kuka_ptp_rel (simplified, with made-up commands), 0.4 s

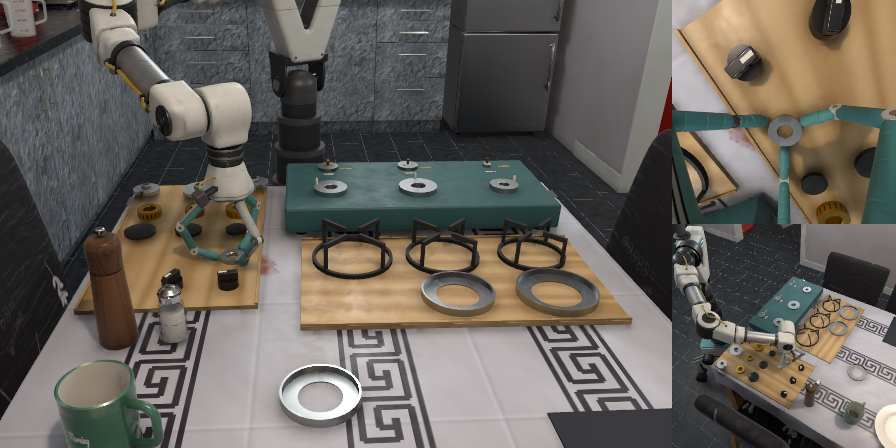R joints 75 64 -88 69 -93 73 2, 562 -474 -12, 0 0 -100, -100 -6 0, 48, tips 0 -30 167, 26 15 167, -26 15 167. Torso joints 320. Base. Camera 1468 -867 549, -75 50 -44, 56 83 1

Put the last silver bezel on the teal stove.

PTP_REL {A1 -0.02, A2 -0.13, A3 0.00, A4 -0.21, A5 0.03, A6 -0.02, A7 -0.09}
GRIP(38.3)
SET_thumb({thumb_x 0.0, thumb_y 5.0, thumb_z -0.3})
SET_index({index_x -4.1, index_y -2.0, index_z 0.1})
SET_middle({middle_x 4.1, middle_y -3.0, middle_z 0.1})
